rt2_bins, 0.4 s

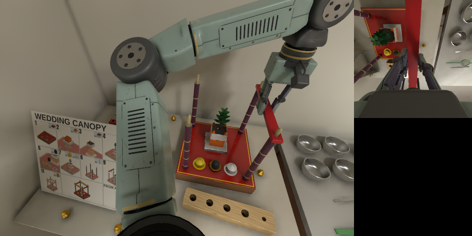R 508 -364 1054, 0 1 -100, -44 -90 -1, 22. Base. Head -14 44. Camera 235 -20 1347, 69 -18 -70, -25 -97 0

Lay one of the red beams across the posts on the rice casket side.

0 128 127 129 128 127 128 172 128 128 128 128 128
